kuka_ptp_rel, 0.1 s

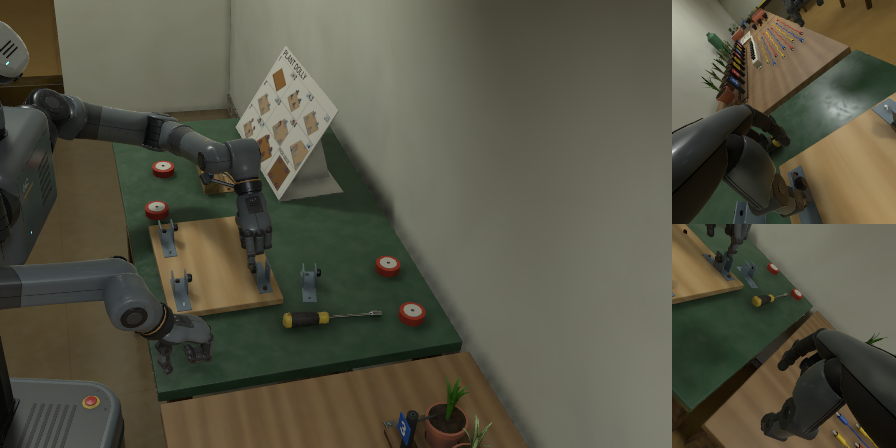R joints 101 118 -106 127 105 -43 -7, 491 -371 943, 1 0 -100, 87 49 0, 37, tips 17 9 123, 27 83 125, 6 44 75, -13 40 66. L joints 56 41 -43 105 74 -71 -6, 582 1 914, 3 -1 -100, -37 93 -2, 38, tips 17 -9 123, 27 -83 125, 6 -44 75, -13 -40 66. Torso joints 556. Base. Camera 644 -1416 2022, 7 81 -58, 100 -2 9

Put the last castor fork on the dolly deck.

R: GRIP(37.7)
L: PTP_REL {A1 0.37, A2 -0.54, A3 -0.78, A4 -1.03, A5 -5.19, A6 -0.11, A7 7.94}
L: GRIP(38.2)
